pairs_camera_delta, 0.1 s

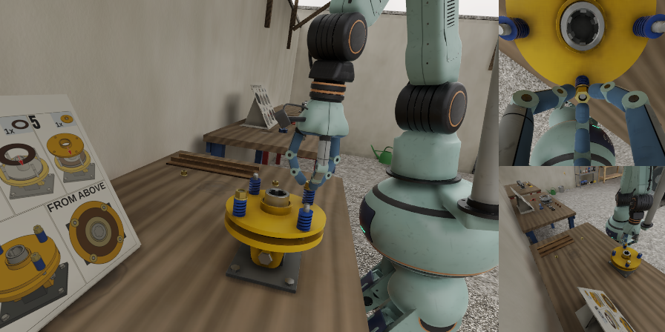R 118 27 564, -10 95 29, 0 -29 96, 19, tips 0 -17 145, 15 9 146, -15 9 146. Base. Camera 1145, 11 -95 -28

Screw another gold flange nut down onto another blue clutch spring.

position x=+0 y=+0 z=+0 grip=+3 thumb thumb_x=+0 thumb_y=-1 thumb_z=+1 index index_x=+0 index_y=+0 index_z=+0 middle middle_x=-2 middle_y=+1 middle_z=+0 | base forward=+0 left=+0 turn_left=+0.0
